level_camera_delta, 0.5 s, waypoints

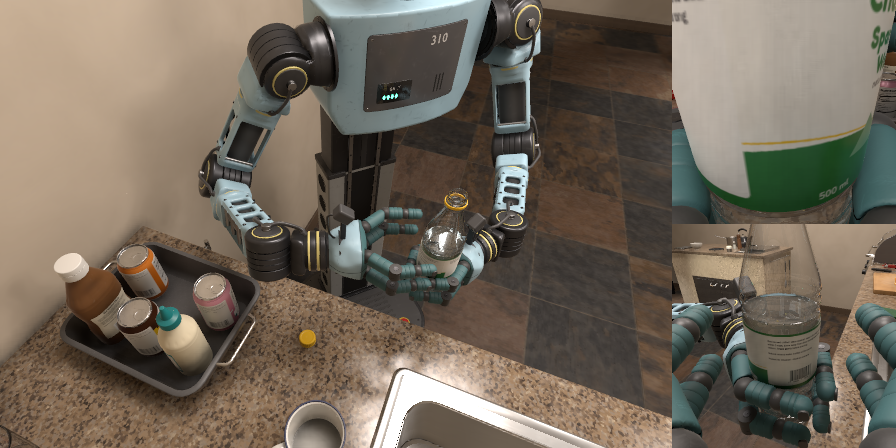R 122 453 359, 100 0 4, 4 1 -100, 87, tips 19 -51 131, 19 52 131, -19 52 131, -19 -52 131. L 122 516 340, -84 -8 -53, -54 4 84, 8, tips 19 10 131, 19 -15 130, -19 -11 128, -19 10 128. Camera 1608, 0 74 67, 100 0 0

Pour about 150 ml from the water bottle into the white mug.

R541500502500500500500t500500500i500500499m500500499r500500499 L500500500500500500492t500494498i500508498m500504499r500497499
